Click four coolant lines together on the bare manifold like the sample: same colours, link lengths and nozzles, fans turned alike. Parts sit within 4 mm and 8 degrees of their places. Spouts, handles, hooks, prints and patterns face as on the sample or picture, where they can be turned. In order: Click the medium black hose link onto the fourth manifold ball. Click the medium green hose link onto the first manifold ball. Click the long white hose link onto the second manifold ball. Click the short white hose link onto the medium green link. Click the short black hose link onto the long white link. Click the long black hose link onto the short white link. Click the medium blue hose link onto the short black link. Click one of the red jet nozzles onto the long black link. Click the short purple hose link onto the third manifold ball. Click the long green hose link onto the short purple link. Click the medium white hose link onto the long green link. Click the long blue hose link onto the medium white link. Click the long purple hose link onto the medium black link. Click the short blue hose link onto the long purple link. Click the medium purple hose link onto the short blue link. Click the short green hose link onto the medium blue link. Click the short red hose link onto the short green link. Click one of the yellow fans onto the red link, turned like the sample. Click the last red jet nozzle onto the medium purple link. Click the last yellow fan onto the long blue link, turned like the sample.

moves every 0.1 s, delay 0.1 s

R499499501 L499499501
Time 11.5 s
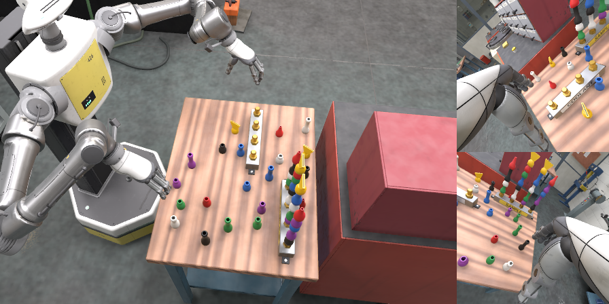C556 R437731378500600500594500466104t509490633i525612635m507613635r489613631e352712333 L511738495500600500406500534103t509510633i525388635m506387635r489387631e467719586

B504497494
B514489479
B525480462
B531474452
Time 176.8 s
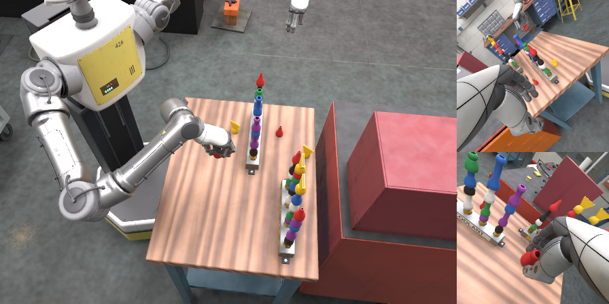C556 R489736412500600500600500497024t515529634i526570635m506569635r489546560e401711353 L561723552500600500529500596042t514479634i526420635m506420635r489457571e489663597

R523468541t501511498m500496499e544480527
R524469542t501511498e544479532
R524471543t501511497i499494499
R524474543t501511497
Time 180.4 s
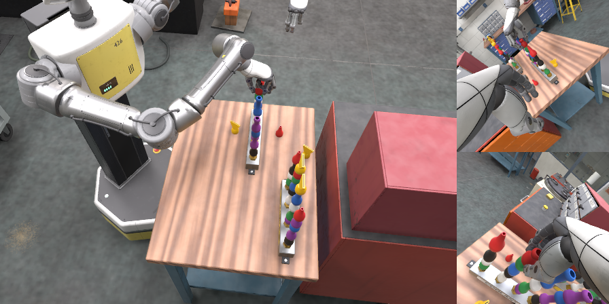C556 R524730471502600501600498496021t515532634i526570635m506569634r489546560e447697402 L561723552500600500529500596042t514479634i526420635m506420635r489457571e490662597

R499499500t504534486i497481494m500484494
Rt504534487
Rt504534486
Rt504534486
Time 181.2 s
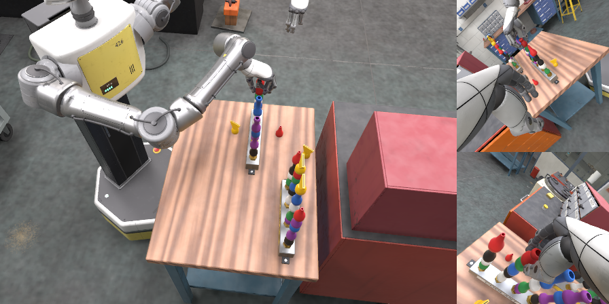C556 R525730470501600501600499496021t515532634i527570636m507568635r489546560e447696402 L561723552500600500529500596042t514479634i526420635m506420635r489457571e489662597

R498499500t500501500i500499500m500499500
Rt500499500i500501500m500501500
R498496500
R498490500499499500500t500500499i500501500m500501500
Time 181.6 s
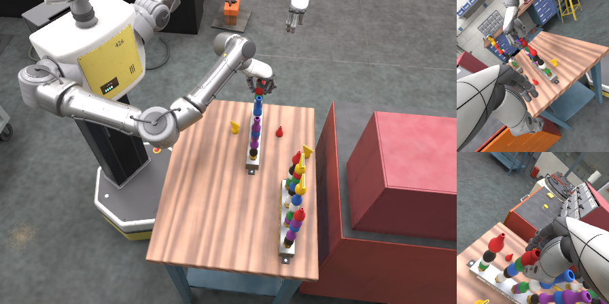C556 R525729471501600501600499496025t515529634i527571636m506570635r489546560e447696402 L561723552500600500529500596042t514479634i526420635m506420635r489457571e489662597

R498480500i500501500e502492504
R495470501500498500500t499496499i500505499m500505499r500500501
R489462502500497500500t499493500i499508499m500508500r500498505
R477465504500496500500t499493500m500508500r500499506
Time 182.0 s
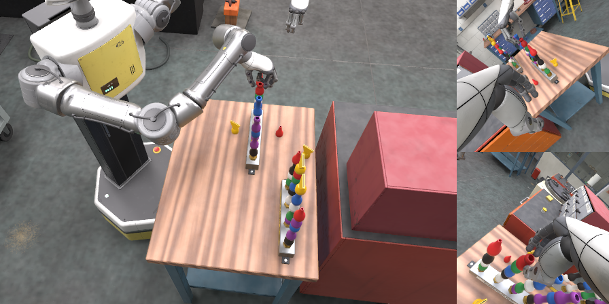C556 R524721471500600500600500498030t515527633i527574636m506573635r489546560e447692402 L562723552500600500529500596042t514479634i526420635m506420635r489457571e489662597

R462478506500496500500t499496501i499504500r500499506
R457500507500496500500r500499506e496508487
R461523506500495501500r500499505e495523489
R472540505500495501500e495531491
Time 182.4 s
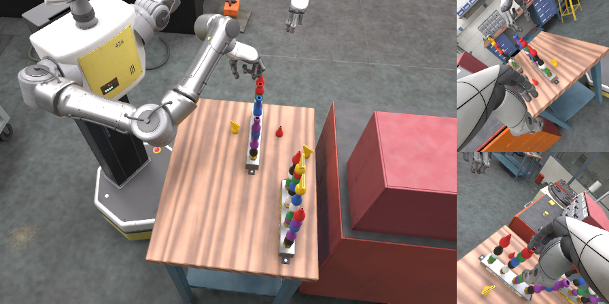C556 R510715473501600500600499504042t514522634i526580635m506579635r489544569e446688398 L561723552500600500529500596042t514479634i526420635m506420635r489457571e489662597

R484549503500496501500e495533494
R492551502500496501500e494534495
R495552501500496501500e493534495
R497552500500496500500e492534496
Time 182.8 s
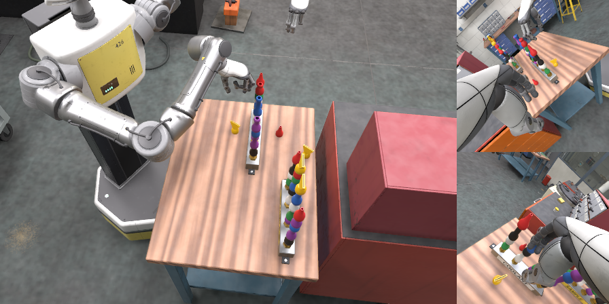C556 R504735474500600500599500510042t514522634i526580635m506579635r489544571e443701394 L562723552500600500529500596042t514479634i526420635m506420635r489457571e489662597

R498552499500496500500e491534497
R498552499500496500500e491531498
R498552500500495500500e490531499
R498549500501496500500e490530500
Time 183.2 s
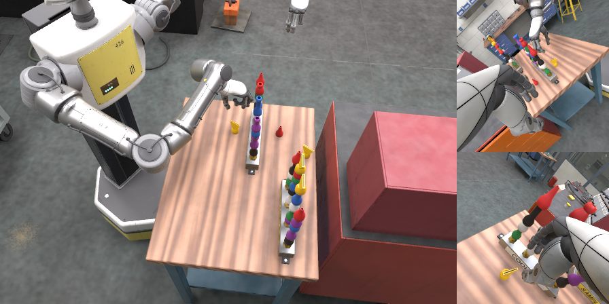C556 R504758474500600500599500516042t514522634i526580635m506579635r489544571e439715392 L561723552500600500529500596042t514479634i526420635m506420635r489457571e489662597

R499543500501497500500e491526501
R498535500500497499500e493520502
R498526499e495515502
R498515500
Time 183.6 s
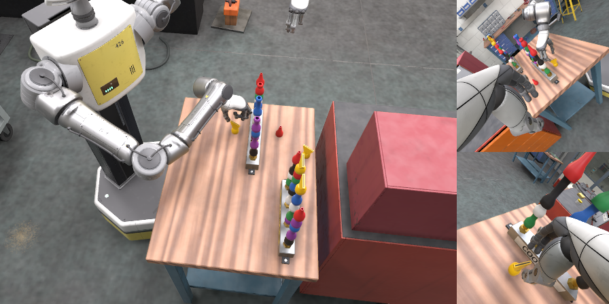C556 R504775475500600500598500521042t514522634i526580635m506579635r489544571e436725392 L561723552500600500529500596042t514479634i526420635m506420635r489457571e489662597

R499506500500499500500
hold
hold
hold
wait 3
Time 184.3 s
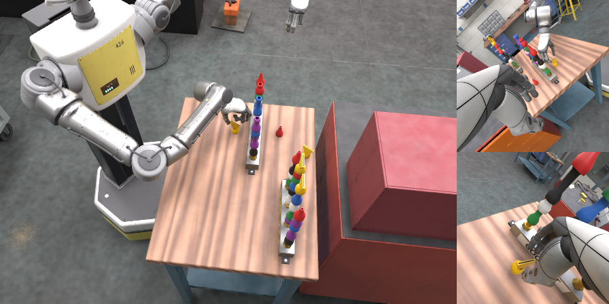C556 R504778475500600500597500522042t514522634i526580635m506579635r489544571e435727393 L561723552500600500529500596042t514479634i526420635m506420635r489457571e489662597

hold
R499513500500494500500
R500527500500489500500
R500534499501491500500
R499530499t500503500i500499500m500499500e493517504
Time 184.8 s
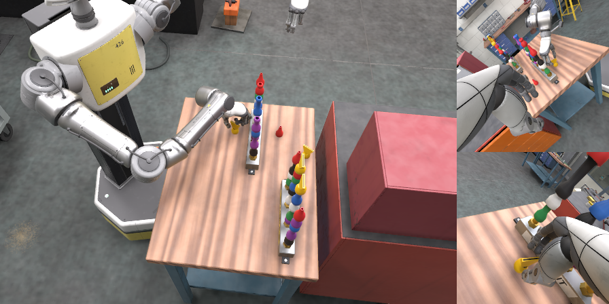C556 R504785475500600500595500532042t514522634i526580635m506579635r489544571e434729392 L561723552500600500529500596042t514479634i526420635m506420635r489457571e489662597

R498520500t501506500i500495500m500496500e495514505
R498508501
Rt501505500i500495500m500496500
R499500500t501504500i500495500m500496500
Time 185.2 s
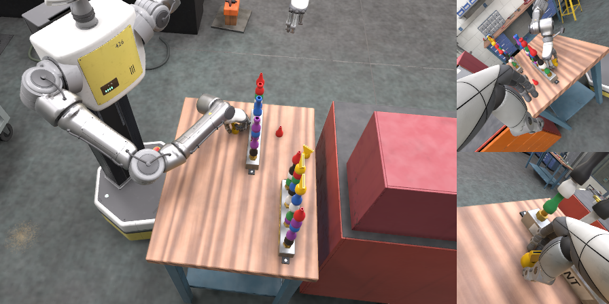C556 R504792475500600501594500533032t515527634i526576635m506576635r489544571e432734393 L561723552500600500529500596042t514479634i526420635m506420635r489457571e489662597

Rt501504500i500495500m500496500
Rt501504500i500495500m500496500
Rt500500499i499500500m501500500
Rt500506498i499498499m500498499
